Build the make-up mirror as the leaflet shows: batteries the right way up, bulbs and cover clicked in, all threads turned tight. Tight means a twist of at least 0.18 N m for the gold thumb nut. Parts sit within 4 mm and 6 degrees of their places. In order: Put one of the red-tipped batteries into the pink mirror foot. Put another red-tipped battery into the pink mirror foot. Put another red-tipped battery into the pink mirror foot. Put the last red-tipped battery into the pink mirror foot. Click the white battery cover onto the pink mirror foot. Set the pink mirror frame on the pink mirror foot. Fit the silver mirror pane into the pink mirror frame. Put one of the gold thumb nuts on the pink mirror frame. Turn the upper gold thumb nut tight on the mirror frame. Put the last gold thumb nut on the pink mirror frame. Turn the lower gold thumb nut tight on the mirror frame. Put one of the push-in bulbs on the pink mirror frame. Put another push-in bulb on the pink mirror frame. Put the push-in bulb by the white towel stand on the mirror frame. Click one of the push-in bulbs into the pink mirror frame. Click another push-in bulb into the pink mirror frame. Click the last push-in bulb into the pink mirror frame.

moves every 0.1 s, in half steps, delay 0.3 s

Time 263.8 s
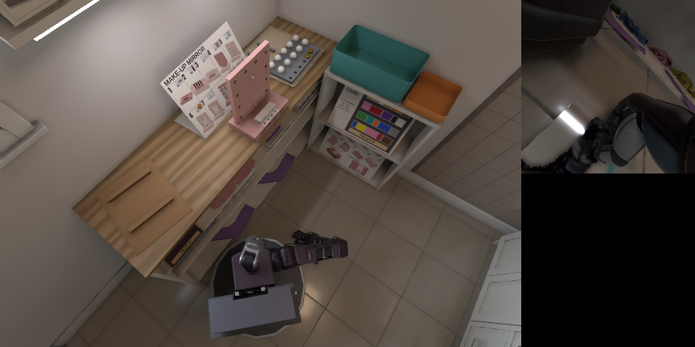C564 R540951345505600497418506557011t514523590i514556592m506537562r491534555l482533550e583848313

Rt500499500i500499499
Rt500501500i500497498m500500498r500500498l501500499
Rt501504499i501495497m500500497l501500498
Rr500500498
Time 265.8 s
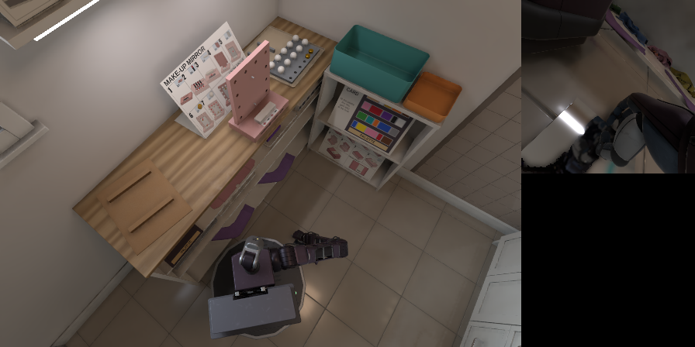C564 R540951345504600497418505557006t515526589i515551591m506538553r492536547l482535543e583848313

R501486512504506504500t500507498i501493497
R500490524504512504500
R499492536504516504500
R501494542502520502500
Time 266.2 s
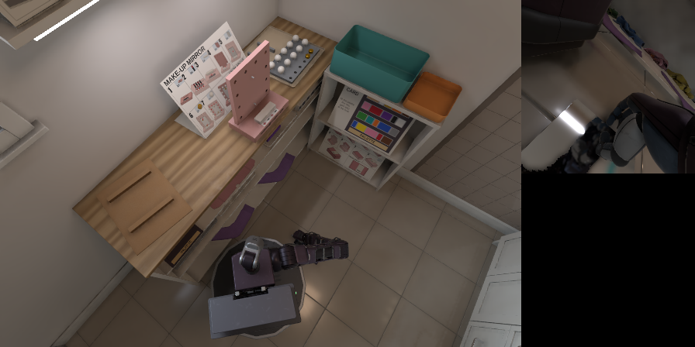C564 R540949346501600499419501559006t514526590i515550592m506538553r492536547l482535543e583848311

R500494550502522500500
R498496552502522500500
R498498552502522500500t501507496i501492496
R498498554500520500500
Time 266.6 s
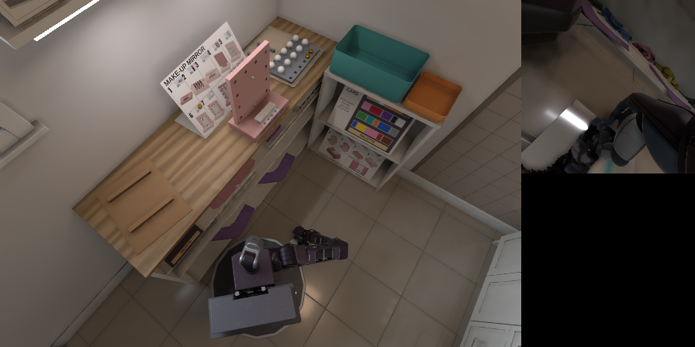C564 R540948355499600500428499569006t514526591i515550592m506538553r492536547l482535543e582849311

R496500554500518500500
R494500554500516500500
R492498551500514498500
R490498551500512498500
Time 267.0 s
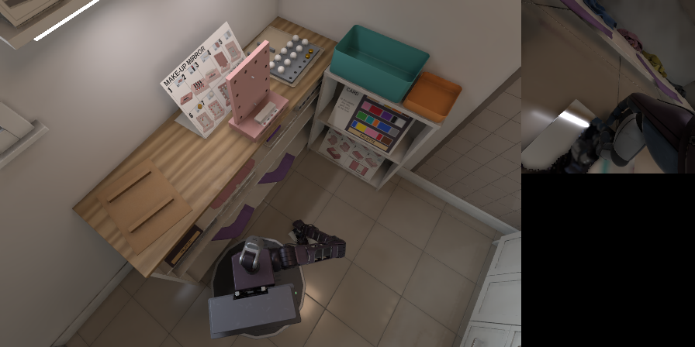C564 R539948367498600501440498580006t515525590i515550592m506538553r492536547l482535543e580852315

R488500551500510500500
R484498551502508500500
R482498549502506498500
R478498546
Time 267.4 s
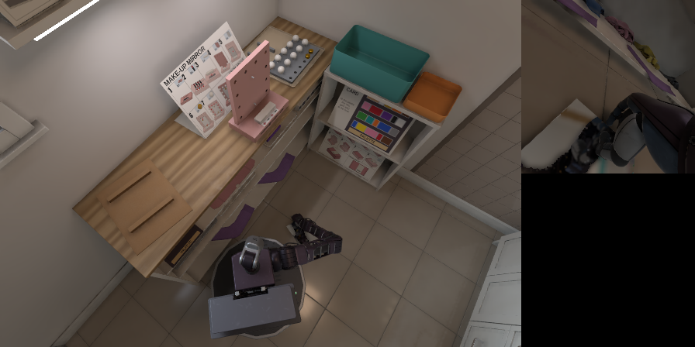C564 R537948377499600501447499585006t515525590i515550592m506538553r492536547l482535543e576854321

R474498546
R468498544500498500500
R466498541500496500500
R463498539500494500500
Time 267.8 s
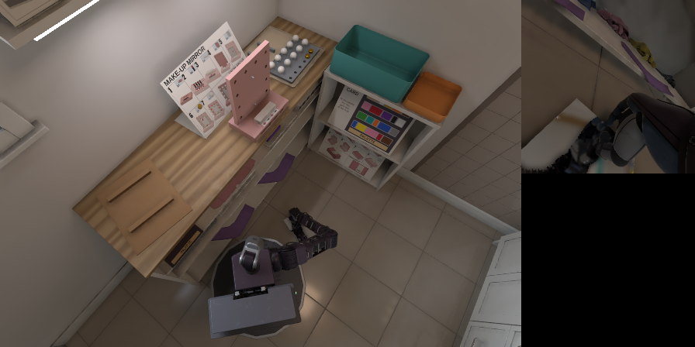C564 R533948387499600502449498586006t515525590i515550592m506538553r492536547l482535543e572856329

R459498535500490500500
R455498530500488500500
R454498526500486500500
R452500520500484500500
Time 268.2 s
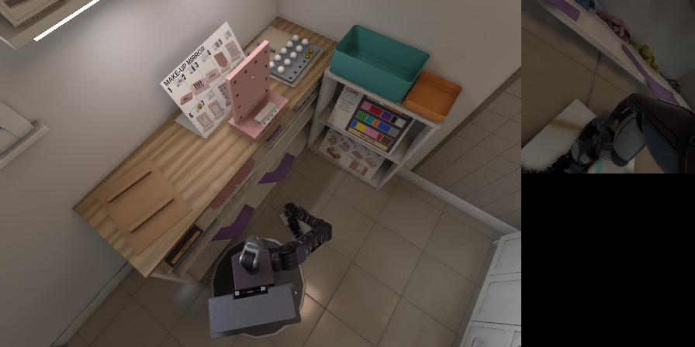C564 R525948395499600501445498583006t515525590i515550592m506538553r492536547l482535543e565856338

R451500516500482498500
R449500510498480498500
R447502506498480498500
R452502504498480498500
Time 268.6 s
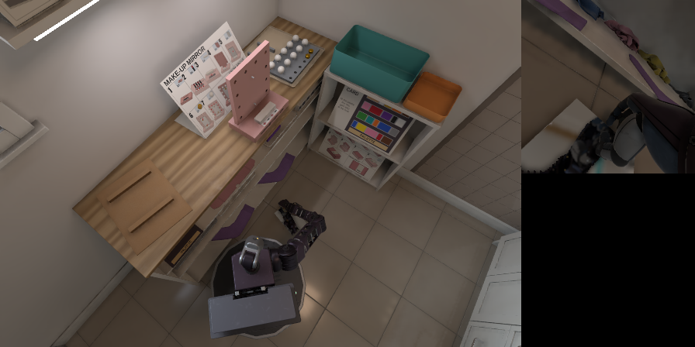C564 R515948400499600501436499577006t515525590i515550592m506538553r492536547l482535543e557854348

R452502498498480498500
R460504497498482496500
R470506496496488496500
R482506499496492496500
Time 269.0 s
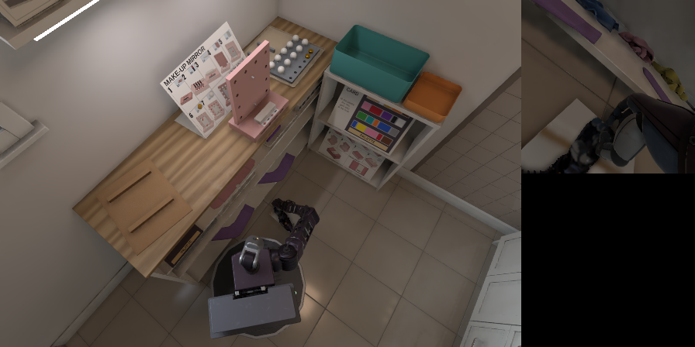C564 R504949400500600499425500566006t515525590i515550592m506538553r492536547l482535543e547851357

R490508499496496496500
R496508500498498496500
Ri501493497
hold
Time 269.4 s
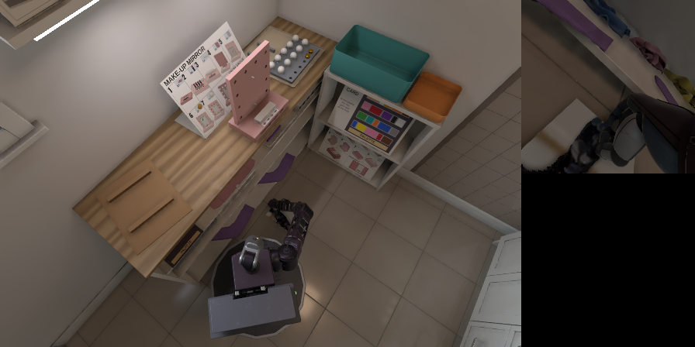C564 R500950400503600497421504561006t515525590i515550592m506538553r492536547l482535543e540850361

hold
R500498498502500502500
R500492498503500506500
R500484498505500508500
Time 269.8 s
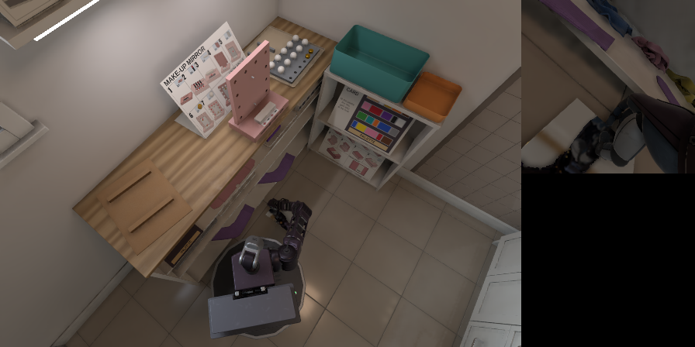C564 R500951400504600497420505560006t515525590i515550592m506538553r492536547l482535543e539850361

R500478500507500509500
R500476498509500511500
R498472500511500513500
R498470502511500513500
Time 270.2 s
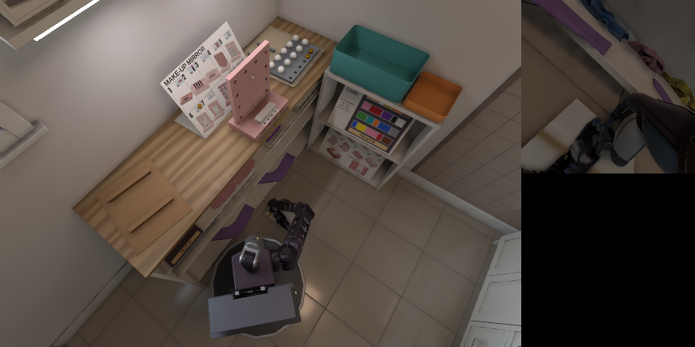C564 R500948400499600501420499560006t515525590i515550592m506538553r492536547l482535543e545850358

R498470502511500513500
R498470504511500515500
R496470506511500515500
R489470507511500515500
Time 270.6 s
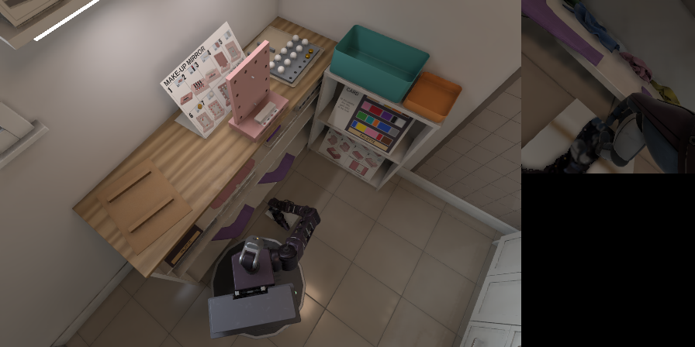C564 R499942400489599508421486560006t515525590i515550592m506538553r492536547l482535543e553852353

R487472509511500513500
R481474512511498513500
R477476514509498513500
R470480520507498511500
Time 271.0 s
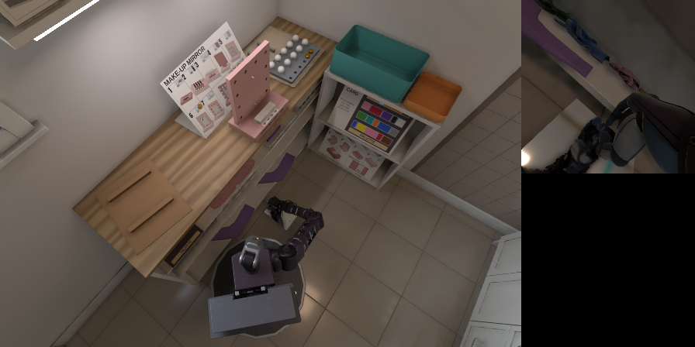C564 R497936402479596516423474558006t515525591i515550592m506538553r492536547l482535543e557853349

R464484523507498509500t500509496i501494497
R462486527505498506500
R466488527504500504500
R466490527504500504500
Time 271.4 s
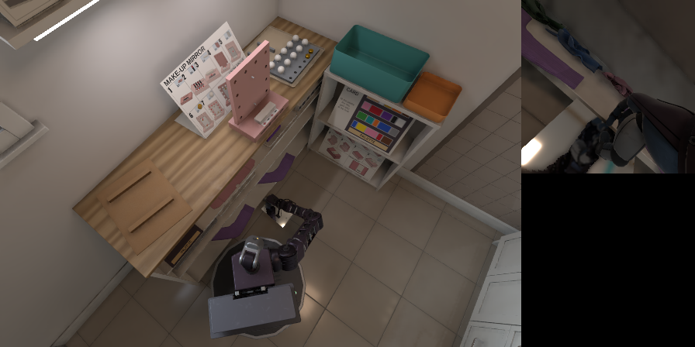C564 R490932407471593521425464555006t515525590i515550592m506538553r492536547l482535543e554855350

R466494525
R468494523
R472496520502500500500
R479498516
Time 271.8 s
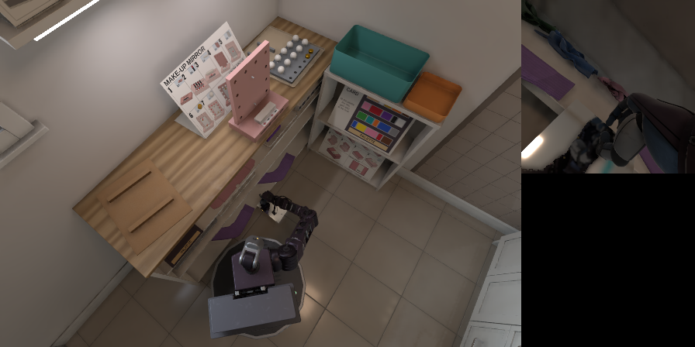C564 R483930412468592523426460554006t514526591i515550592m506538553r492536547l482535543e547855354

R483500515t501503500i501496498
R487504511498500498500t500498503i499503502m499499510r500498508l501498507
R492508505496500496500t500495503m500499507r500498506l500498505
R496508504497500494500t499494502i499504501l500499504
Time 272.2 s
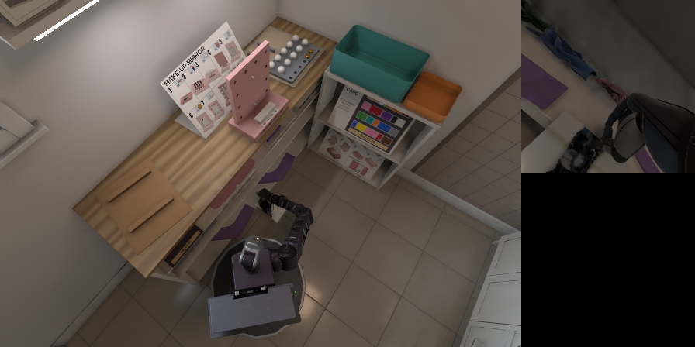C564 R478930416468592524426460553000t515534587i516544589m506538553r492536547l482535543e542855357

R496506502497500494500t499494501i499506500m500500502r500500502l500500501
R498504502t500495500i499507500l500500501
Rt500496500m500500502r500500502l500500501
Rl500500502
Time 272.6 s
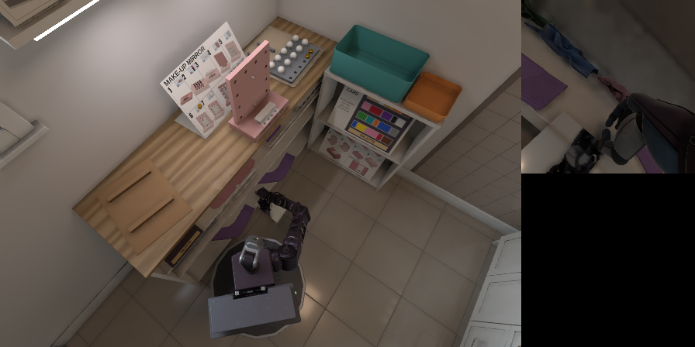C564 R477932417471593521424464554002t514528590i515549591m506537560r492534554l482533548e538854359

Rm500500501
hold
hold
R500496498
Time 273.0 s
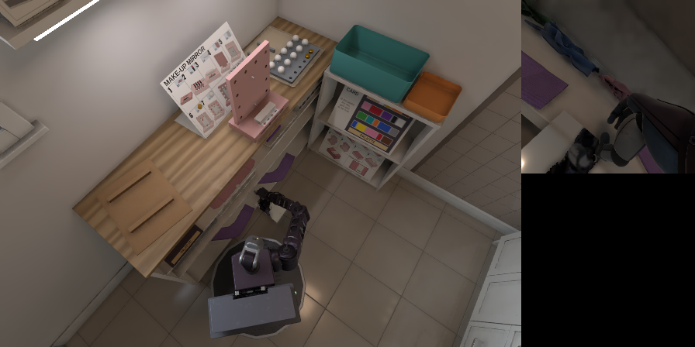C564 R476932417471594521424465555009t514524590i515554591m506537562r492534556l482533550e538854359

R502490498
R504486496
R506484497
R508480495
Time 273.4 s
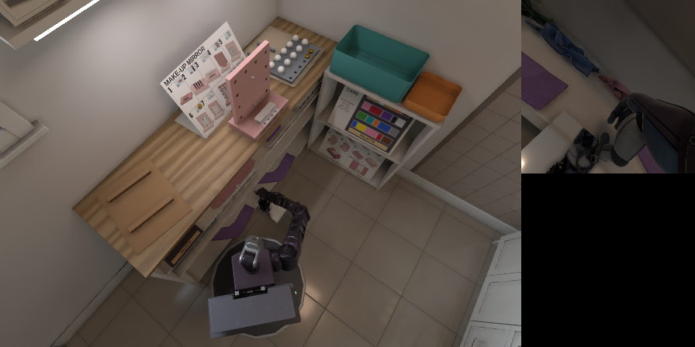C564 R476931417471593521424465555009t514524590i515554592m505537562r492534556l482533550e539854359

R508474495
R506476495
R504482494
R502488496
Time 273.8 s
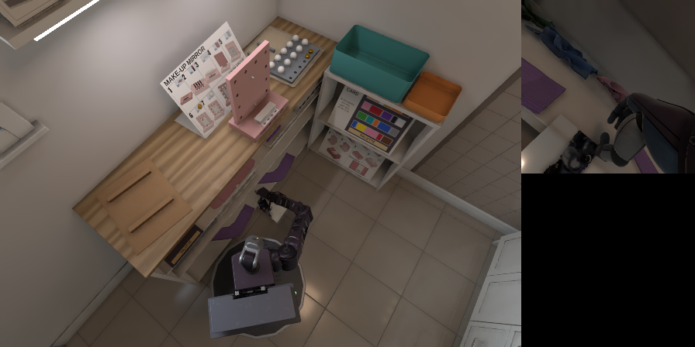C564 R478927416472593521424464555009t514524590i515554592m505537562r492534556l482533550e544852358

R502494498
hold
hold
hold
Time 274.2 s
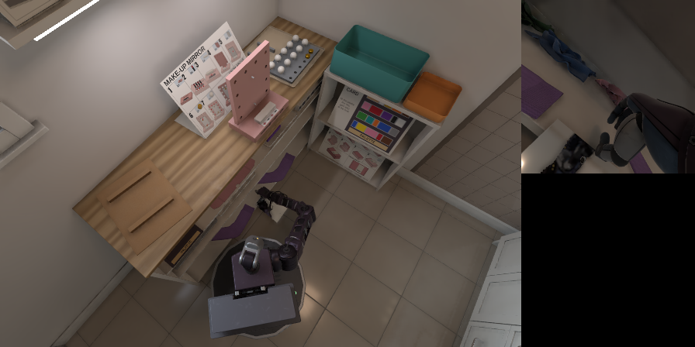C564 R479924415471593521424465554009t514524590i515554592m505537562r492534556l482533550e546851358

R502500498500502500500 B500499502
R506500497 B501498505
R513500493500504500500 B502497509
R515498491500504500500 B503495512
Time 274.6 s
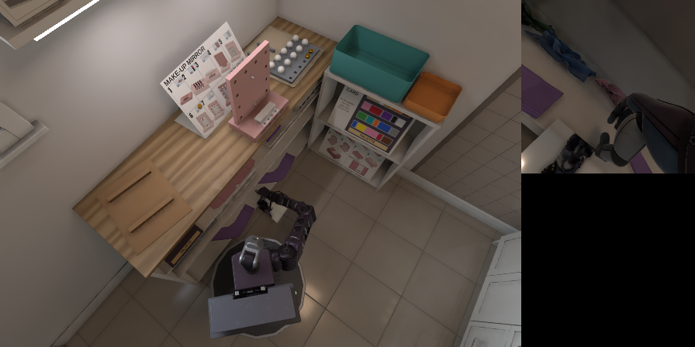C564 R479924415471593521424464555009t514524590i515554592m505537562r492534556l482533550e546851358

R519500490500506500500 B504494515
R523500490500508500500 B504493517
R525500488500508500500 B505493519
R525498486500508500500 B505492521
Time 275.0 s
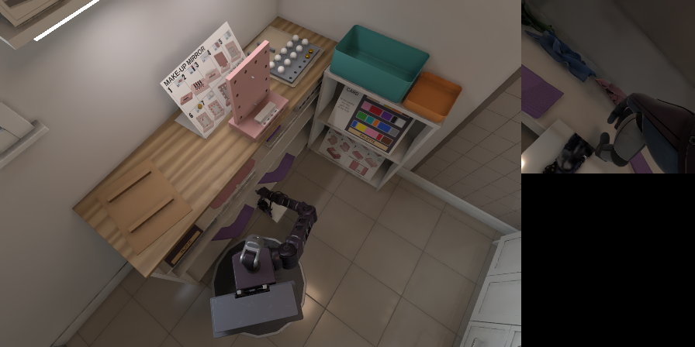C564 R479924415471593521424465555009t514524590i515554592m505537562r492534556l482533550e549853358

R527500484500508500500 B505491522
R529500484500508500500 B505491522
R529500486500510500500 B506492522
R525500486500510500500 B505492520
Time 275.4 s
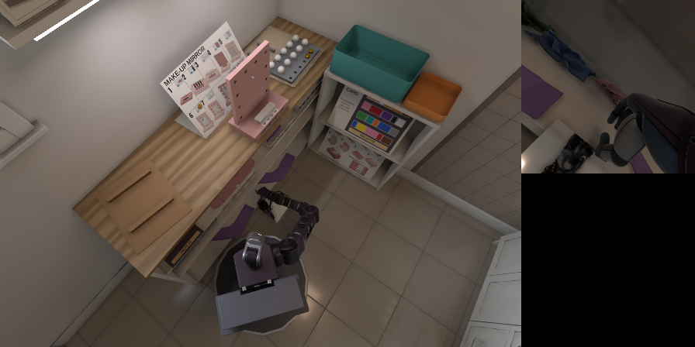C564 R479924415471594521424465555009t514524590i515554592m505537562r492534556l482533550e553856359

R523500488502508500500 B505492519
R521500490502506500500 B504493517
R517500491500504500500 B503495514
R513498493500504500500 B502496511
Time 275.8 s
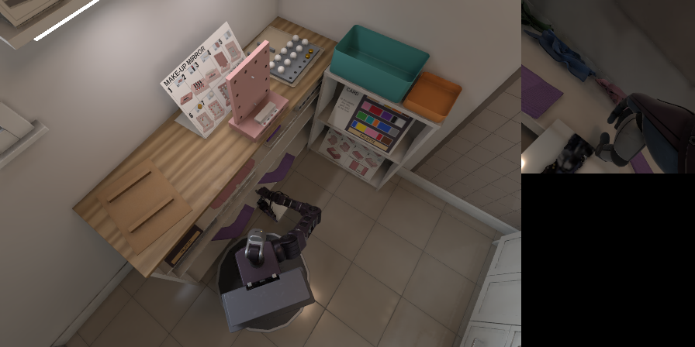C564 R479924415471593521424464555009t514524590i515554592m505537562r492534556l482533550e556860359

R510500495500504500500 B502497508
hold
R500498498
hold
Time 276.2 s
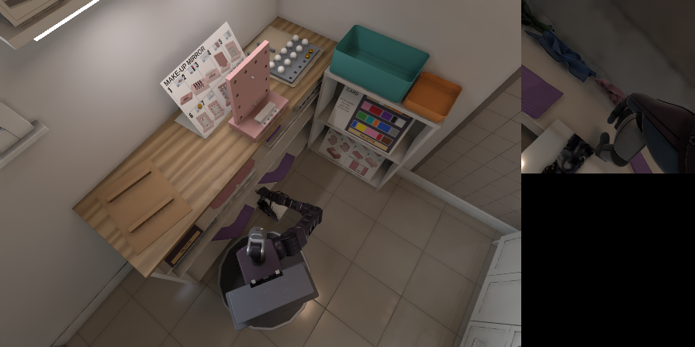C564 R479925415471594521424465555009t514524590i515554592m505537562r492534556l482533550e558862360

hold
hold
Rt500499502i500502502m500500501
Rt501494508i499508509m499501510
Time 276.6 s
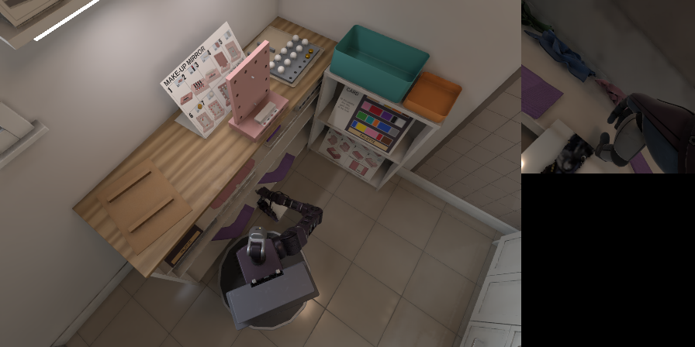C564 R479924415471593521424464555009t514524590i515554592m505537562r492534556l482533550e558862360

Rt500482513i501520513m498510527
Rt501472512i502528510m499533539
Rt499474505i505524503m501550530
Rt498483499i505512499m502538514
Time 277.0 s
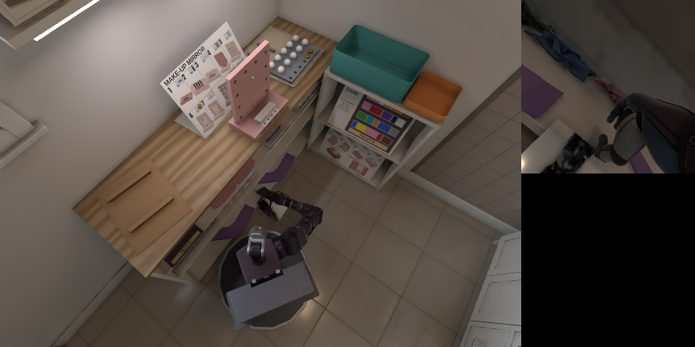C564 R479925415471593521424464555022t515517599i514565601m505538575r492534556l482533550e558862360

Ri504504499m502523502
hold
hold
hold
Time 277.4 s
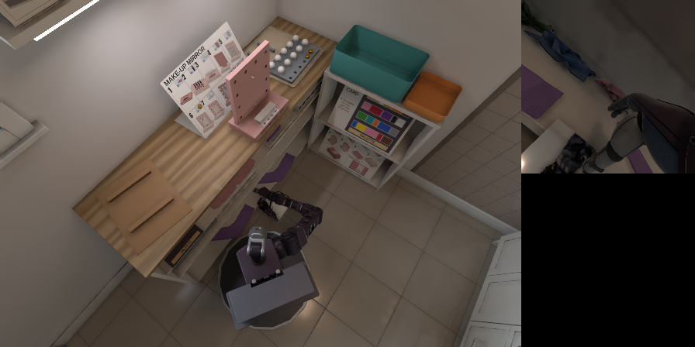C564 R479925415471593521424464555081t513491603i519588605m505585606r492534556l482533550e558862360

hold
hold
hold
hold
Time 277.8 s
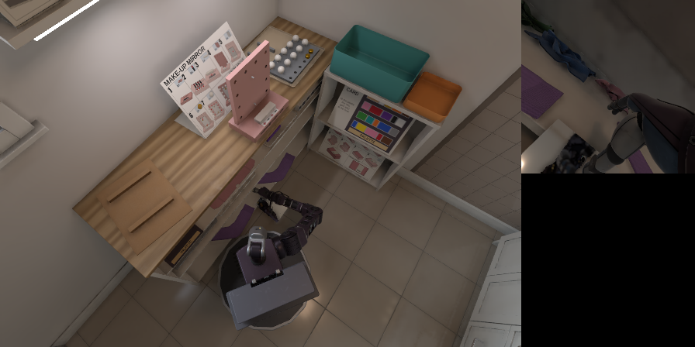C564 R479925415471593521424464555081t513490603i520589604m506589606r492534556l482533550e558862360

hold
hold
hold
hold
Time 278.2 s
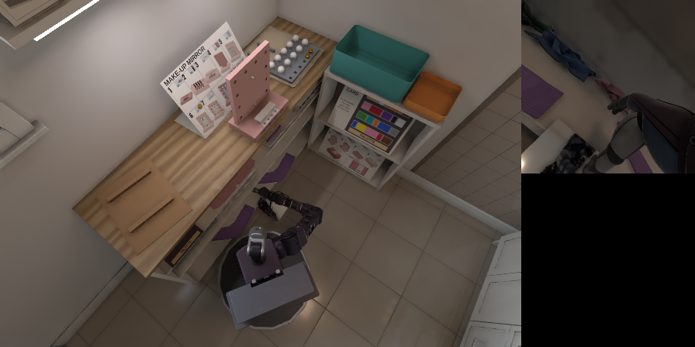C564 R479925415471593521424464555081t513490603i520589604m506589606r492534556l482533550e558862360

hold
Rt500512502i500494501m500493500
Rt500518502i500488501m500488500
R500498500i500487500
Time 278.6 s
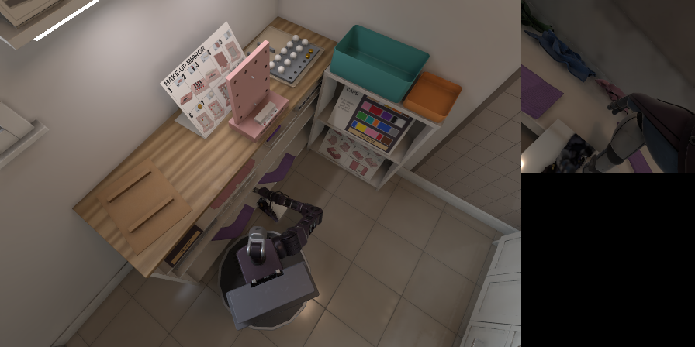C564 R479925415471593521424464555081t513490603i520589604m506589606r492534556l482533550e558862360

Rt500511500i500489500m500489500
Rt500511500i500489500m500488500
Rt500512500i500488500m500488500
Rt500512500i500488500m500488500
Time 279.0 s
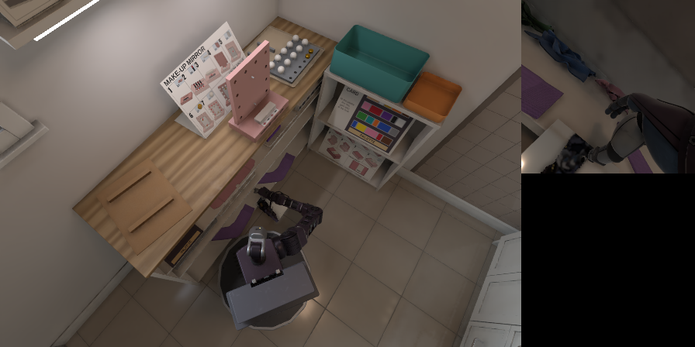C564 R479924415471593521424464555055t513507605i520574605m506576606r492534556l482533550e558862360

Rt500510500i500488500m500487500
Rt500502499i500498500m500497499l501500499
Rt500508498i499495499m499495498r500500498l501500498
Rt500502499i500498499m500498499r499500500l501500500
